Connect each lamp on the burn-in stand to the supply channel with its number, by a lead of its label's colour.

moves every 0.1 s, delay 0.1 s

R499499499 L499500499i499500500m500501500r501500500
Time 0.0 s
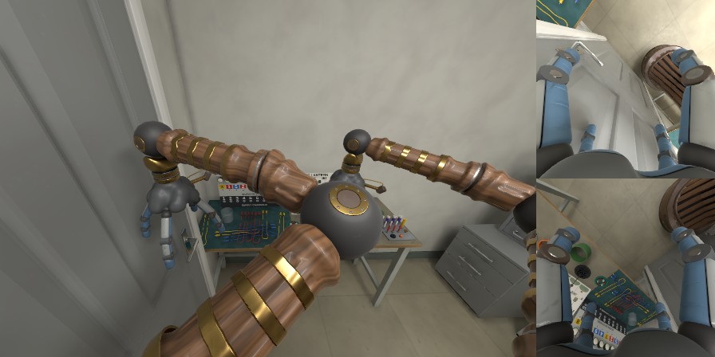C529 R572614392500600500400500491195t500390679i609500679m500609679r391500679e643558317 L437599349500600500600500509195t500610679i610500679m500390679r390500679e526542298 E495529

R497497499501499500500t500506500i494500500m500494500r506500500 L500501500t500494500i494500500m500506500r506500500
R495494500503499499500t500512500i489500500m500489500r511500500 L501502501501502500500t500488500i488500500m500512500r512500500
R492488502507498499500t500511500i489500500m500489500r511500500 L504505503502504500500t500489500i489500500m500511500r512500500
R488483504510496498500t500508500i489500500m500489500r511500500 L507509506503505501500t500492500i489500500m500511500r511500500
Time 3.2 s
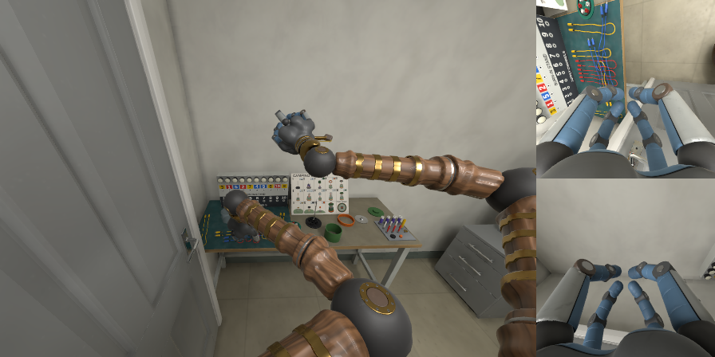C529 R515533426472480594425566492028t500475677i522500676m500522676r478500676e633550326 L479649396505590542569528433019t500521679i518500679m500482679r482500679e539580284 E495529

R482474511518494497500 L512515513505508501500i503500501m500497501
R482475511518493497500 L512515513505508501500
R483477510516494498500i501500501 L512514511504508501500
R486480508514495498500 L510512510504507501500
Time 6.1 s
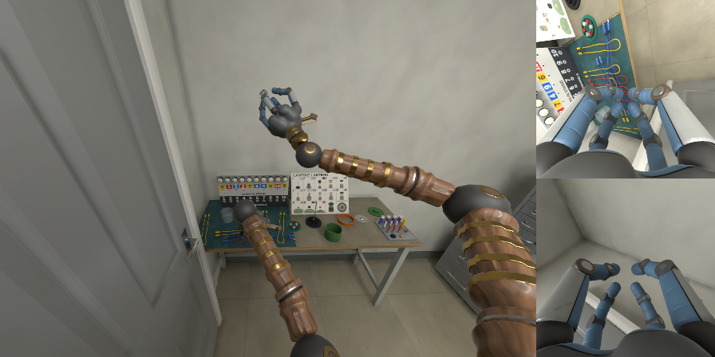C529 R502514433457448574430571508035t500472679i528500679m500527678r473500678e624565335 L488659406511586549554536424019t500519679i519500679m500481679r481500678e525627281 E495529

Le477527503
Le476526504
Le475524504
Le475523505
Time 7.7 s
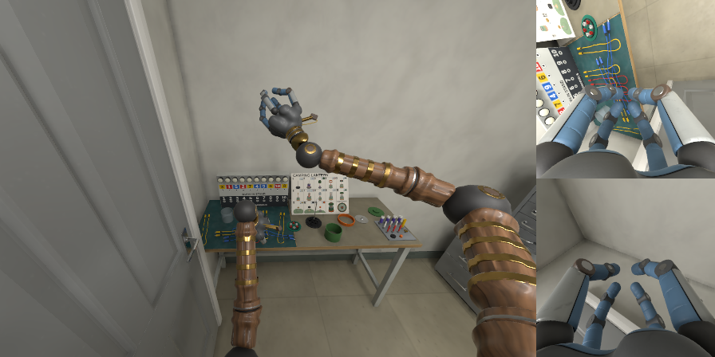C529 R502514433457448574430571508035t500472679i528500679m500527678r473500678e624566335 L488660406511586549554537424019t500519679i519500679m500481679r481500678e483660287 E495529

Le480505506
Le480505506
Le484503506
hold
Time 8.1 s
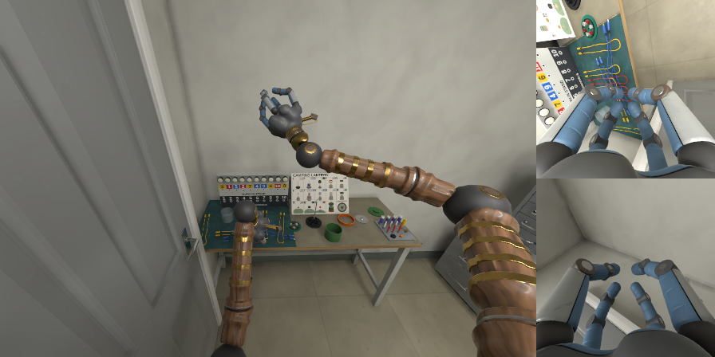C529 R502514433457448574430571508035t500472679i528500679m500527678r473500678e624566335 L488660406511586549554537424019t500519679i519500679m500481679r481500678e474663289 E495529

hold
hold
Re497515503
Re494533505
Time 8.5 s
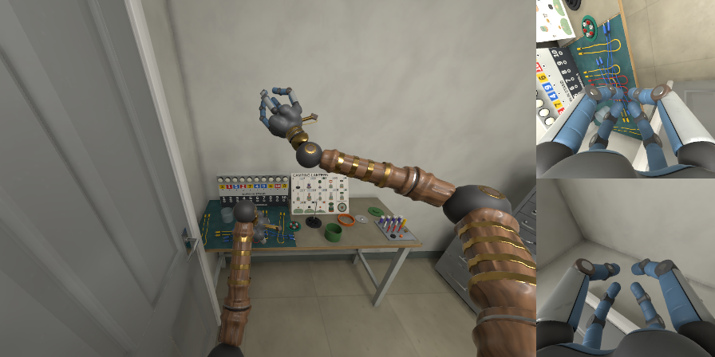C529 R502514433457448574430571509035t500472679i528500679m500527678r473500678e624566335 L488660406511586549554536424019t500519679i519500679m500481679r481500678e472663289 E495529

Re489544507
Re487546506
R499498499501500500500e485545505
Re484543504 L499499498
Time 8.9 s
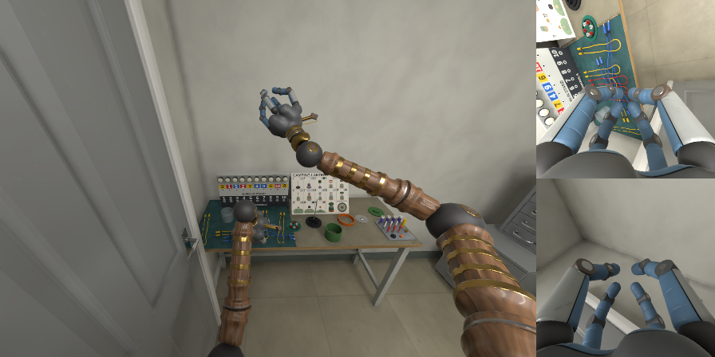C529 R502514433457448574430571508035t500472679i528500679m500527678r473500678e621581337 L488660406511586549554536424019t500519679i519500679m500481679r481500678e472663289 E495529

Re483541503
Re480539503
Re478539502
Re477534502
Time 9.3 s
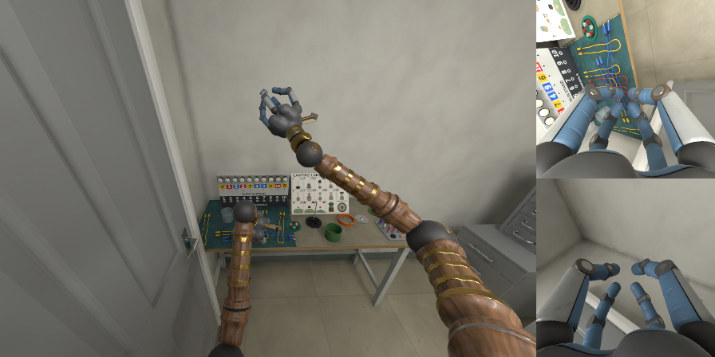C529 R502513433456448573430571508035t500472679i528500679m500527678r473500678e614597339 L488660406511586549554536424019t500519679i519500679m500481679r481500678e473663289 E495529

Re477532501
Re475531501
Re476529500
Re475527500
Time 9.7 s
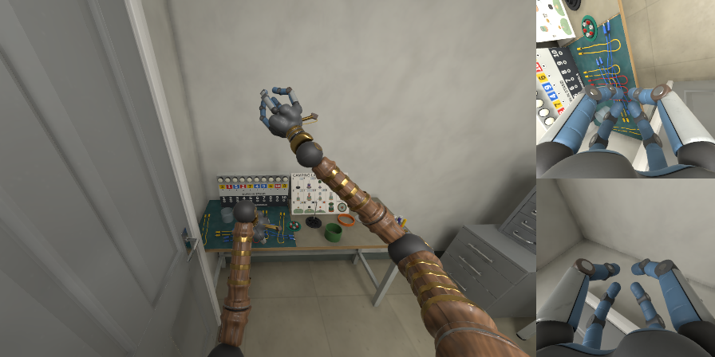C529 R502513433456448573430571508035t500472679i528500679m500527678r473500678e606610339 L488660406511586549554536424019t500519679i519500679m500481679r481500678e473663289 E495529

Re475525499
Re475523499
Re474522498
Re473521498
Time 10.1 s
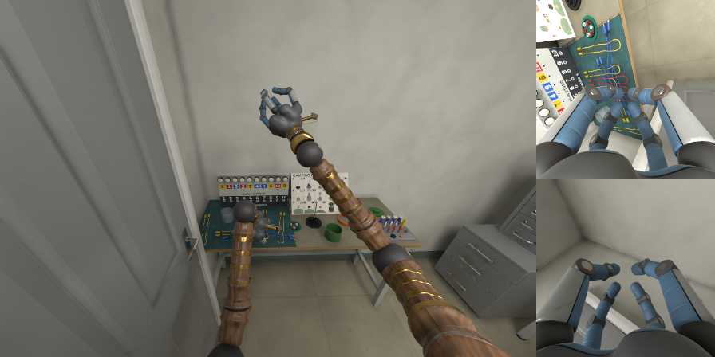C529 R502513433456448573430571508035t500472679i528500679m500527678r473500678e596620338 L489660406511586549554536424019t500519679i519500679m500481679r481500678e473663289 E495529

Re473519498
Re473518498
R499499498e472517497
Re472516497
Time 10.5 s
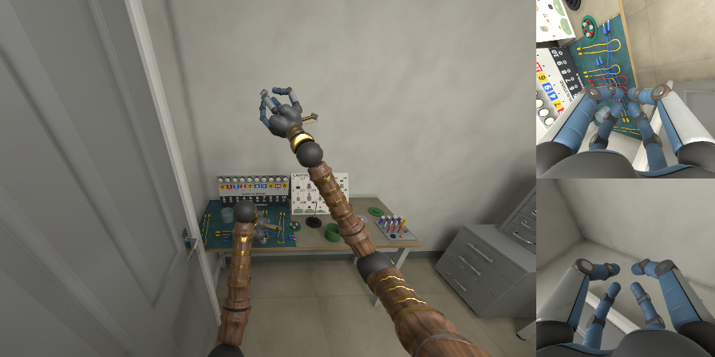C529 R502513433456448573430571508035t500472679i528500679m500527678r473500678e585628337 L489660406511586549554536424019t500519679i519500679m500481679r481500678e473663289 E495529

Re472514497
Re471513497
Re471512496
Re470511496
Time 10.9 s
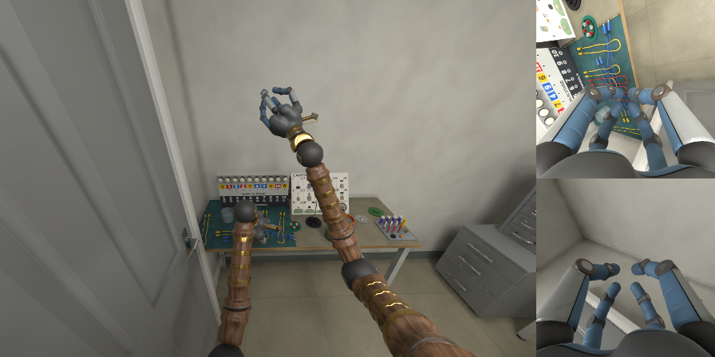C529 R502513433456448573430571508035t500472679i528500679m500527678r473500678e573634336 L489660406511586549554536424019t500519679i519500679m500481679r481500678e473663289 E495529

Re470509496
Re469508495
Re473506496
hold
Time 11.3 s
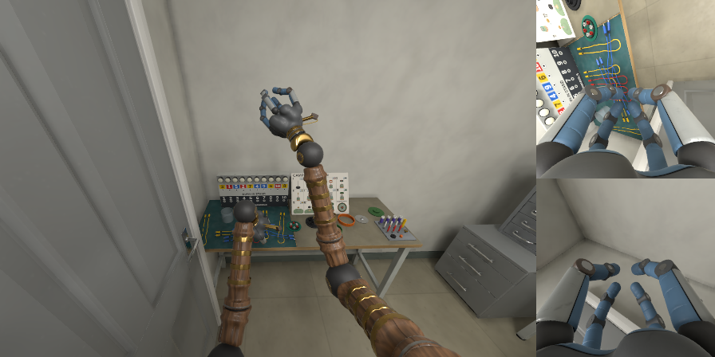C529 R502514433456448573430571508035t500472679i528500679m500527678r473500678e561638334 L489660406511586549554536424019t500519679i519500679m500481679r481500678e473663289 E495529

hold
hold
hold
hold
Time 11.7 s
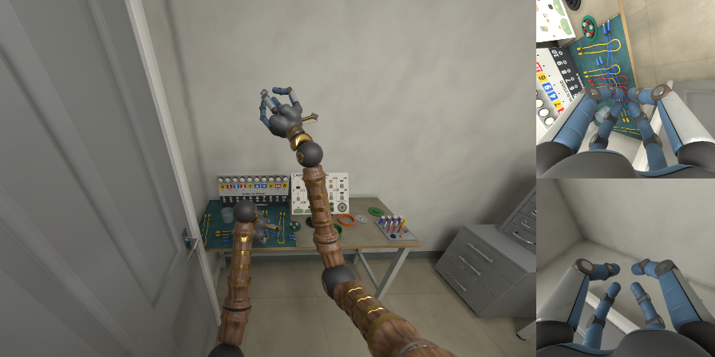C529 R502513433457448573430571509035t500472679i528500679m500527678r473500678e557639334 L489659406511586549554536424019t500519679i519500679m500481679r481500678e473663289 E495529

L499498499
R499494498e498494500 L499493499e499494501
R499486498e498487500 L499486499e498486501
R499479498e500480501 L499479498e499480501
R498474498e501476503 L499475498e501477503
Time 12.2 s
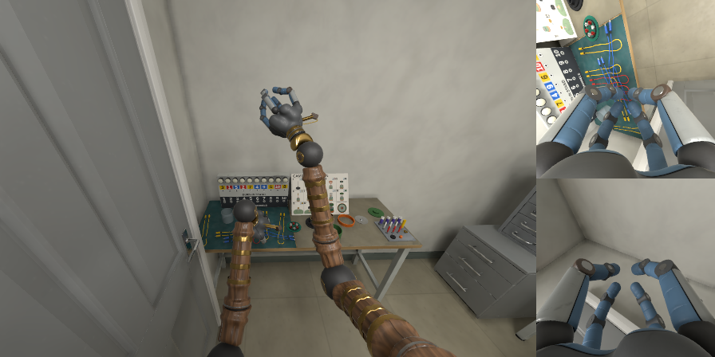C529 R502513433457448573430570509035t500472679i528500679m500527678r473500678e557639333 L489659406511586549554536424019t500519679i519500679m500481679r481500678e473663289 E495529

R498475498e501476503 L500475499e501477503
R499477498e500478501 L500477499e501478503
R499479498e500479501 L499479499e500479502
R499480498e501480500 L499480499e500479501
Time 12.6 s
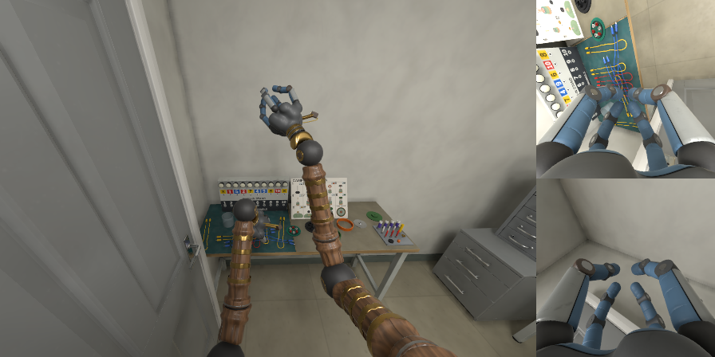C529 R502512433457448573430571509035t500472679i528500679m500527678r473500678e557638334 L489658406511586549554536424019t500519679i519500679m500481679r481500678e473663290 E495529

R499479498e501479500 L499479499e500479501
R499479498e500479500 L500479499e500479501
R499479498e500480500 L499479499e499479501
R499480498e501480500 L499480498e499479501
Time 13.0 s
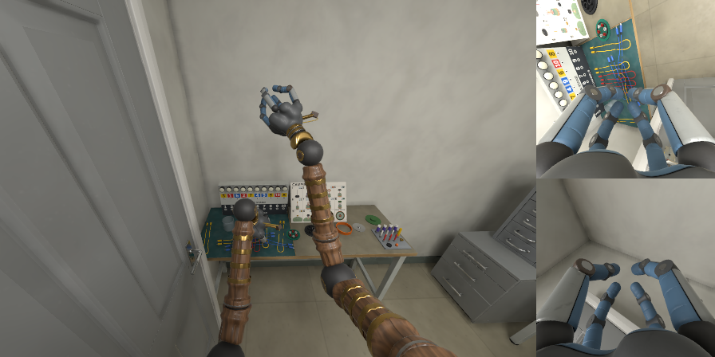C529 R502512433457448573430571509035t500472679i528500679m500527678r473500678e557638334 L489658406511586549554536424019t500519679i519500679m500481679r481500678e473663290 E495529

R498483498e501482498 L499483498e499481499
R498490498e501488498 L500490499e499486499
Re501495499
hold
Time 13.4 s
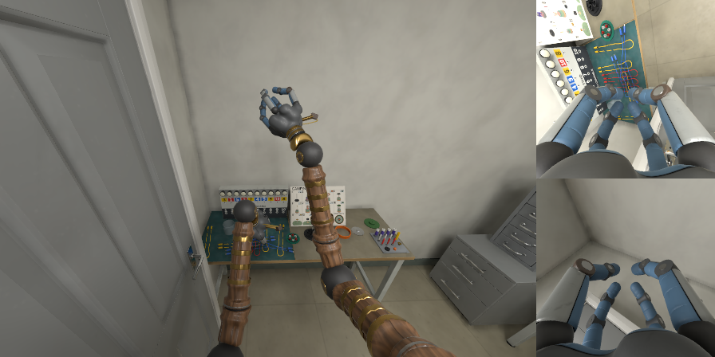C529 R502514433457448573430571509035t500472679i528500679m500527678r473500678e557639333 L489659406511586549554536424019t500519679i519500679m500481679r481500678e473663289 E495529

hold
hold
hold
B501499501
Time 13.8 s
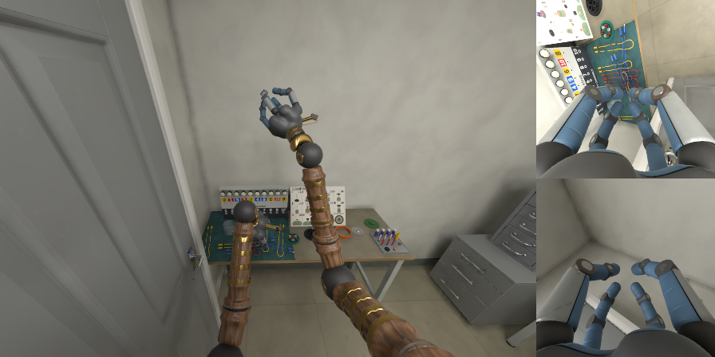C529 R502514433457448573430571509035t500472679i528500679m500527678r473500678e557639333 L489660406511586549554536424019t500519679i519500679m500481679r481500678e472663289 E495529

B504497503
L499499499 B508493507
B513489511
B517486514
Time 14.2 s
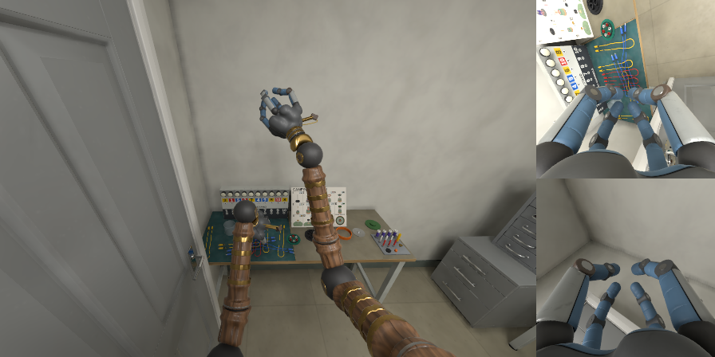C528 R502513433457448573430571509035t500472679i528500679m500527678r473500678e557639334 L489659406511586549554536424019t500519679i519500679m500481679r481500678e473663290 E495529

B522483517
B526479521
B529476525
B532474527
